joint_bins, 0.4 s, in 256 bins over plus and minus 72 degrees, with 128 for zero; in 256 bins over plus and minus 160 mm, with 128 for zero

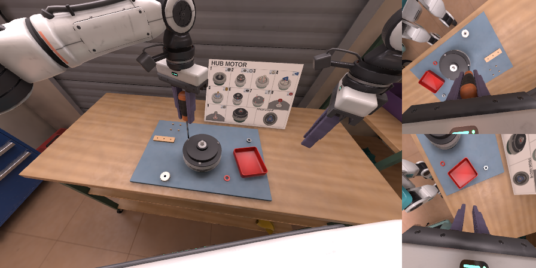R joints 102 80 -82 122 103 -105 1, 342 -353 209, 0 0 -100, 69 -72 -1, 22. L joints 101 7 -87 74 99 -97 -154, 484 -11 213, 1 0 -100, 67 74 1, 29. Torso joints 383. Base. Head -8 49. Camera 147 -11 509, 65 -9 -75, -14 -99 0

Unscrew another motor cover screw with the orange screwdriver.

128 128 128 128 128 128 128 44 127 128 128 129 127 129 129 0 128 128 128 128 128 128
